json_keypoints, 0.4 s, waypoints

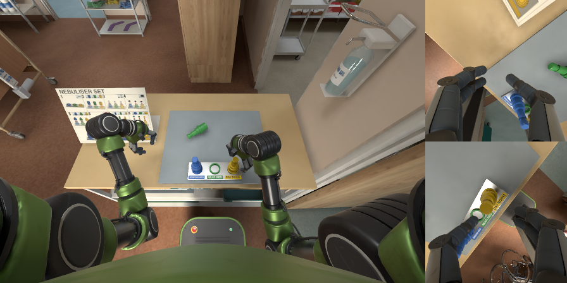R 381 -105 999, -2 -2 -100, -78 -63 3, 63, tips 0 -40 145, 12 40 147, -12 40 147. L 453 292 991, -1 0 -100, 72 -70 0, 33, tips 0 26 145, 12 -25 147, -12 -25 146. Base. Head 0 60. Camera 99 1 1652, 50 0 -87, 0 -100 0
{"right": {"points": [383.4, -102.9, 1118.5, 412.8, -79.4, 997.3, 348.6, -131.3, 999.8], "thumb": [0.0, -40.0, 145.3], "index": [11.5, 39.6, 147.0], "middle": [-11.5, 39.8, 147.0]}, "left": {"points": [453.6, 292.4, 1111.2, 472.1, 273.6, 991.2, 433.9, 310.7, 991.3], "thumb": [0.0, 25.8, 145.1], "index": [11.5, -24.5, 146.6], "middle": [-11.5, -24.5, 146.5]}, "base": [0.0, 0.0, 0.000], "head": [0.000, 1.050]}

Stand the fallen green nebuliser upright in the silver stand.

{"right": {"points": [383.7, -102.6, 1198.3, 413.2, -79.0, 1077.2, 349.1, -130.9, 1079.6], "thumb": [0.0, -40.1, 145.2], "index": [11.5, 39.5, 147.1], "middle": [-11.5, 40.1, 146.9]}, "left": {"points": [453.6, 291.9, 1190.6, 472.2, 272.9, 1070.6, 433.7, 310.3, 1070.7], "thumb": [0.0, 25.9, 145.0], "index": [11.5, -24.9, 146.7], "middle": [-11.5, -24.9, 146.5]}, "base": [-0.1, -0.1, 0.000], "head": [-0.002, 1.050]}
